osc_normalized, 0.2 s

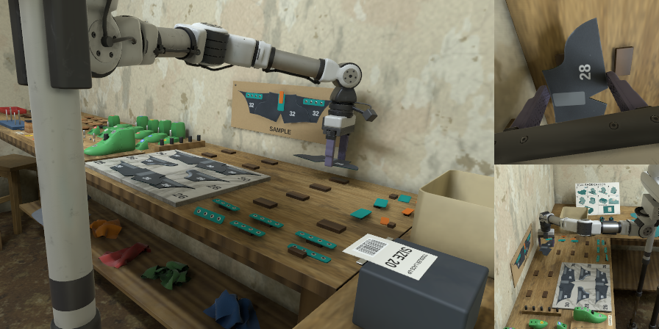R 842 -230 68, 1 1 -100, -100 3 -1, 83. Base. Camera -103 -539 280, 82 52 -24, 54 -84 6

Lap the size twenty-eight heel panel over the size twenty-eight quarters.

[-0.167, 0.242, 0.024, 0.000, 0.000, 0.000, -0.31, 0.000, 0.000, 0.000]
